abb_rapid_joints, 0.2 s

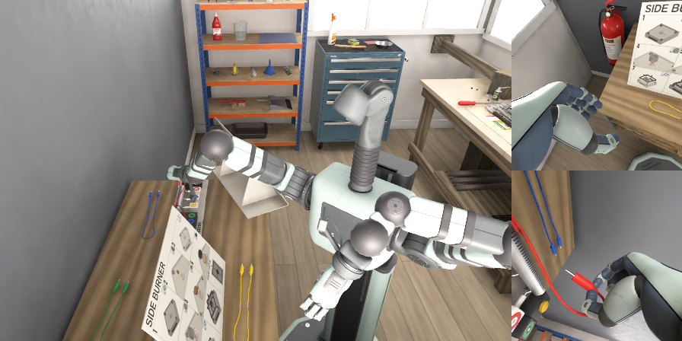R joints 134 23 -61 117 19 25 -3, 170 -706 1004, -58 -51 -63, 56 -82 14, 0, tips 14 29 91, 16 44 92, 6 38 52, -9 36 47. L joints 148 39 74 116 66 -29 15, 410 81 1170, -23 -44 -87, -94 -12 31, 44, tips 12 -11 104, 17 -67 105, 3 -68 105, -11 -68 102. Torso joints 721. Base. Camera 881 337 1839, -63 -55 -55, -66 75 -1
T_ROB_R: MoveAbsJ [134.1,22.5,-61.0,116.7,18.5,25.0,-3.3], vmax, fine, tool0;
T_ROB_R: g_MoveTo 0.0;
T_ROB_R: Set_thumb [14.3,29.2,90.8];
T_ROB_R: Set_index [15.8,44.1,91.8];
T_ROB_R: Set_middle [5.9,38.1,52.5];
T_ROB_R: Set_ring [-8.7,36.0,46.6];
T_ROB_L: MoveAbsJ [148.1,38.8,74.2,116.0,66.2,-29.3,15.5], vmax, fine, tool0;
T_ROB_L: g_MoveTo 43.5;
T_ROB_L: Set_thumb [12.4,-11.3,103.9];
T_ROB_L: Set_index [17.2,-67.2,105.0];
T_ROB_L: Set_middle [3.3,-67.6,104.9];
T_ROB_L: Set_ring [-10.7,-68.1,102.0];
Set_torso [721.3];
Set_base [0.0,0.0,0.0];

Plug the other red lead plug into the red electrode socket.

T_ROB_R: MoveAbsJ [127.0,25.3,-62.3,120.5,23.5,35.3,-3.0], vmax, fine, tool0;
T_ROB_R: Set_thumb [15.1,35.6,88.1];
T_ROB_R: Set_index [17.0,38.8,88.8];
T_ROB_R: Set_middle [5.9,37.6,52.6];
T_ROB_R: Set_ring [-8.6,35.8,47.1];
T_ROB_L: g_MoveTo 44.0;
T_ROB_L: Set_thumb [12.5,-11.4,104.0];
T_ROB_L: Set_index [17.0,-67.1,105.0];
T_ROB_L: Set_middle [3.3,-67.7,104.8];
T_ROB_L: Set_ring [-10.3,-68.0,102.1];
Set_base [-0.1,-0.1,0.0];
